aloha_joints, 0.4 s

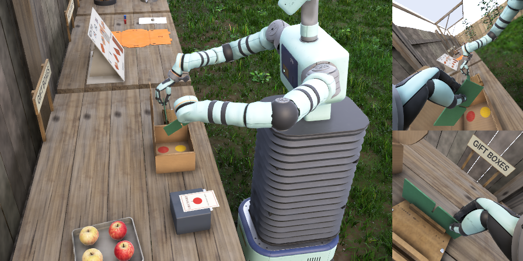R joints 44 47 -32 96 64 -78 67, 586 -215 56, 0 19 -98, 100 1 0, 0, tips 13 34 104, 18 45 105, 4 45 105. L joints 86 68 -78 83 -44 66 102, 536 161 217, -18 -39 -90, -29 90 -33, 0, tips 12 -31 104, 18 -42 105, 3 -42 105. Torso joints 228. Base. Camera 696 1411 1008, -13 -82 -56, -99 15 1
[1.495, 1.194, -1.369, 1.442, -0.764, 1.153, 1.784, 0.00, 0.012, -0.031, 0.104, 0.018, -0.042, 0.105, 0.003, -0.042, 0.105, 0.770, 0.827, -0.560, 1.679, 1.119, -1.356, 1.164, 0.00, 0.013, 0.034, 0.104, 0.018, 0.045, 0.105, 0.004, 0.045, 0.105, 0.228, 0.000, 0.000, 0.000]

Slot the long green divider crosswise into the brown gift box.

[1.578, 1.208, -1.418, 1.494, -0.904, 1.142, 1.767, 0.00, 0.012, -0.041, 0.100, 0.017, -0.036, 0.103, 0.003, -0.038, 0.103, 0.891, 0.820, -0.570, 1.750, 1.217, -1.543, 1.319, 0.00, 0.014, 0.045, 0.101, 0.018, 0.040, 0.103, 0.004, 0.042, 0.104, 0.228, 0.000, 0.000, 0.000]
